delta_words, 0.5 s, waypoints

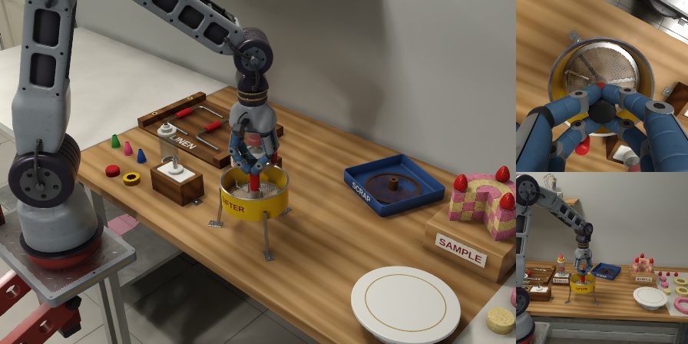R -25 677 1092, -1 100 0, -95 -1 32, 0, tips 19 -8 145, 18 7 145, -18 8 145, -18 -8 145. Camera 853, -1 54 84, 100 2 0

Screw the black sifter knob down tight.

R right 1 up 1 tipnear 1 cw 64t500506497i500492497m500491497r500508497
